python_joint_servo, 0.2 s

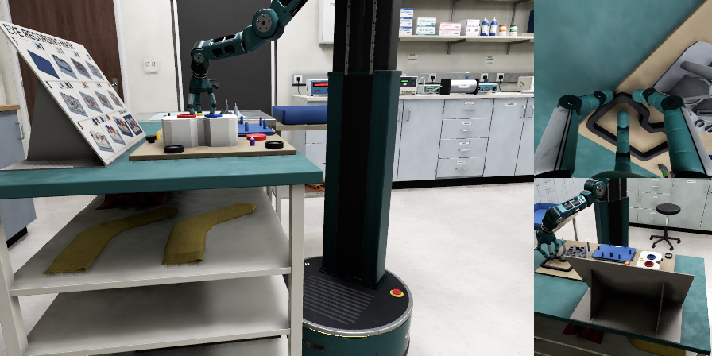R joints 74 38 43 -35 -57 -119, 179 -531 893, 0 0 -100, 53 85 0, 34, tips 0 -26 153, 22 12 153, -22 12 153. Torso joints 813. Base. Camera 1154 508 1014, -78 -58 -26, -59 80 -1
arm.servo_j([1.290, 0.659, 0.757, -0.603, -0.996, -2.079])
arm.gripper.move(0.034)
arm.move_thumb(0.000, -0.026, 0.153)
arm.move_index(0.022, 0.012, 0.153)
arm.move_middle(-0.022, 0.012, 0.153)
torso.move(0.813)
base.move(0.000, 0.000, 0.000)

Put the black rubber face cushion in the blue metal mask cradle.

arm.servo_j([1.289, 0.660, 0.740, -0.610, -0.982, -2.066])
arm.move_index(0.022, 0.013, 0.153)
arm.move_middle(-0.022, 0.013, 0.153)
